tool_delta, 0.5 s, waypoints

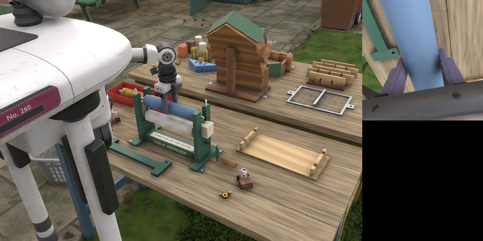R -83 668 1154, 0 100 0, 59 0 81, 47. Base. Camera 1636, -3 53 85, 100 6 0

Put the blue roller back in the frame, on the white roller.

R499500520500500500490 B500500500
